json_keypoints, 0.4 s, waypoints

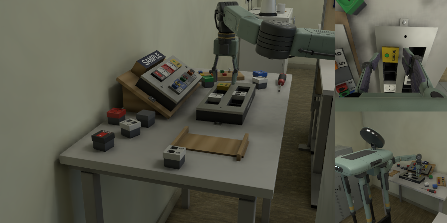R 735 -168 77, 0 0 -100, -100 2 0, 58. Base. Camera 528 1223 464, 28 -89 -35, -96 -29 -1
{"arm": {"points": [734.7, -167.7, 196.6, 774.0, -168.7, 76.7, 696.0, -167.2, 76.5]}, "base": [0.0, 0.0, 0.000]}

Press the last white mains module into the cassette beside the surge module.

{"arm": {"points": [667.6, -257.6, 220.0, 705.1, -242.3, 100.1, 631.1, -273.1, 99.8]}}
